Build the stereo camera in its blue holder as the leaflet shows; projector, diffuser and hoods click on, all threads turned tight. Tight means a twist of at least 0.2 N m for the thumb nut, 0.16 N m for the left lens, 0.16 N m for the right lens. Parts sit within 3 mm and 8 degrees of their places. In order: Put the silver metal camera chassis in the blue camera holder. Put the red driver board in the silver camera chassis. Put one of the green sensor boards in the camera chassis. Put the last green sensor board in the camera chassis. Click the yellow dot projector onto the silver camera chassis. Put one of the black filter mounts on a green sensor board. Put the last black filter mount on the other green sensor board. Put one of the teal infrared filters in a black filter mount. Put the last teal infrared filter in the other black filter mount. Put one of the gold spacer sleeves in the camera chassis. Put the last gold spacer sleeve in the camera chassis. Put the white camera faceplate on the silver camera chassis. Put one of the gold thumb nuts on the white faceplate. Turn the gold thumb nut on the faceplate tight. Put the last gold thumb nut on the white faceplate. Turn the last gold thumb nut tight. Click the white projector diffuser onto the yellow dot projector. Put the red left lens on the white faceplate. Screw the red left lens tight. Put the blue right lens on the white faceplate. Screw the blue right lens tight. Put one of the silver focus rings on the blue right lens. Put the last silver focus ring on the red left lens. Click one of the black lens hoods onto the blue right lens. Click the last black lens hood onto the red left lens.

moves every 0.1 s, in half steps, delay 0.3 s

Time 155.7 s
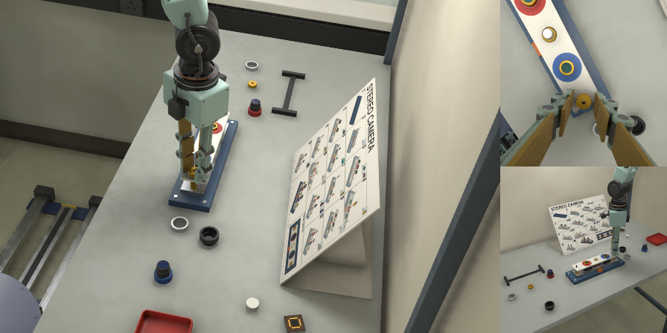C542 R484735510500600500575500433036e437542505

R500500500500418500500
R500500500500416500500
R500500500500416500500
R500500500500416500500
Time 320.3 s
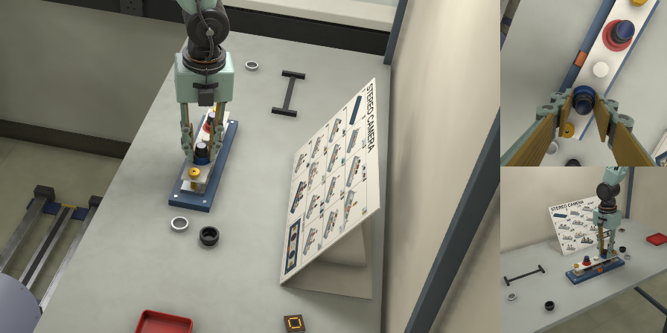C542 R487735526500600500600500507036e437544516

R500500500500528500500
R500500500500528500500
R500498500500528500500
R500498500500528500500
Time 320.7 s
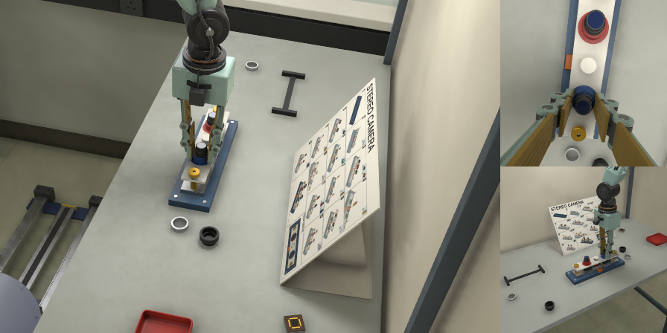C542 R487735526500600500598500481036e437544515

R500498500500538500500
R500498500500560500500
R499498501500578500500
R499498501500584500500
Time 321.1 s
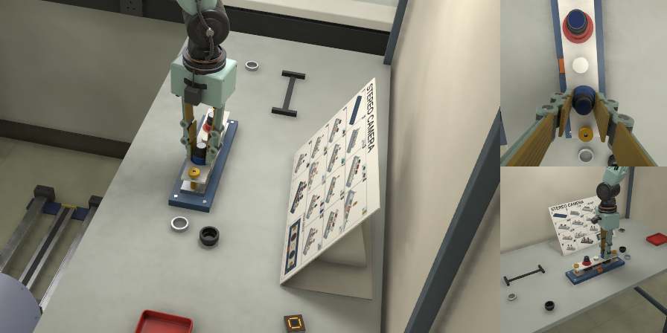C542 R487735526500600500591500458036e437544515

R499498501500586500500
R499498501500586500500
R499498501500584500500
R499498501500586500500
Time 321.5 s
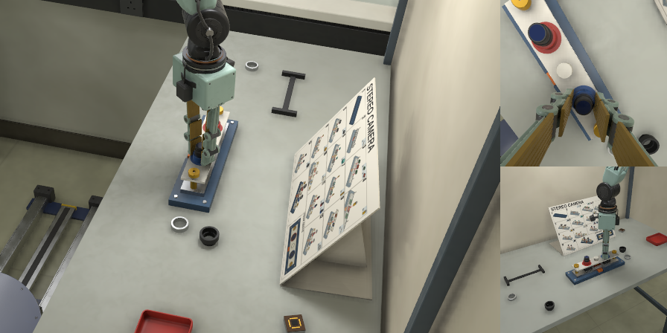C542 R487735526500600500559500419036e437544515

R499498501500586500500
R499498501500586500500
R499498501500586500500
R500498503500584500500
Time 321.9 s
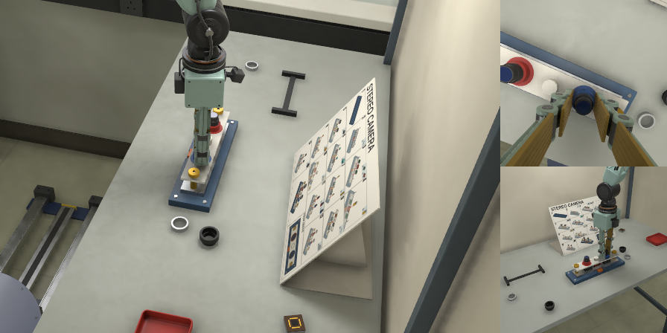C542 R487735526500600500501500400036e437544515

R500498503500584500500
R500498503500584500500
R500498503501586501500
R500498503501586501500
